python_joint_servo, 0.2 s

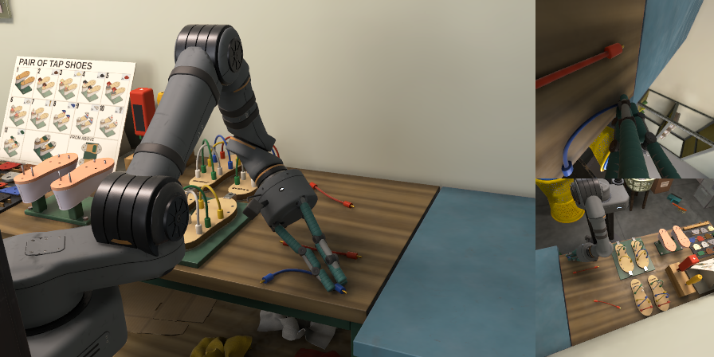R joints 49 -53 49 105 -69 83 -16, 416 -298 20, -40 -70 -60, 60 -69 40, 14. Torso joints 652. Base. Camera -460 -629 598, 82 42 -39, 43 -90 -6
arm.servo_j([0.860, -0.932, 0.860, 1.833, -1.203, 1.449, -0.284])
arm.gripper.move(0.014)
torso.move(0.652)
base.move(0.000, 0.000, 0.000)

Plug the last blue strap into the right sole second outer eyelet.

arm.servo_j([0.852, -0.924, 0.770, 1.860, -1.188, 1.474, -0.354])
arm.gripper.move(0.000)
